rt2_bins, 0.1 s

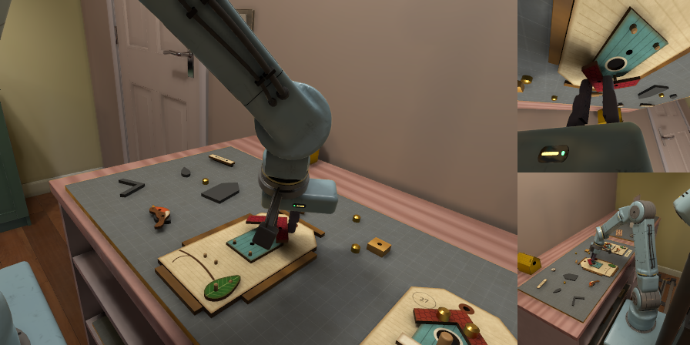R 470 -176 53, 23 22 -95, -69 72 0, 18. Base. Camera 132 -457 332, 65 64 -40, 72 -69 7

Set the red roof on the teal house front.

0 128 128 127 128 128 129 255 128 128 128
